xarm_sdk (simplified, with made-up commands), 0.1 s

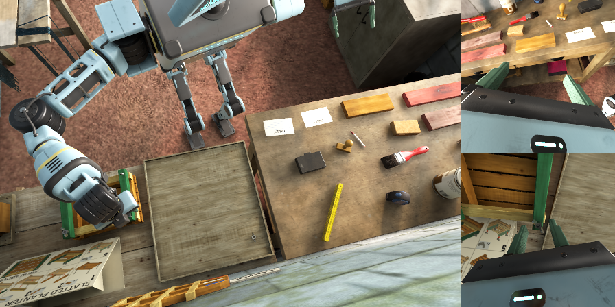R 520 -464 132, -1 -1 -100, -16 99 -1, 44. L 255 520 183, 81 -11 -58, -39 -84 -39, 110. Base. Camera 730 -250 964, -28 17 -94, 44 90 3
right.set_servo_cartesian([520.0, -464.0, 131.9, -179.7, -0.7, -170.8])
right.set_gripper_position(338)
left.set_servo_cartesian([254.6, 520.1, 183.0, -146.1, -46.1, -50.7])
left.set_gripper_position(850)
base.move(0.0, 0.0, 0.0)

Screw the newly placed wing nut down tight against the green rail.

right.set_servo_cartesian([520.8, -463.5, 131.9, -179.7, -0.7, -170.8])
right.set_gripper_position(29)
base.move(-0.2, -0.1, 0.0)
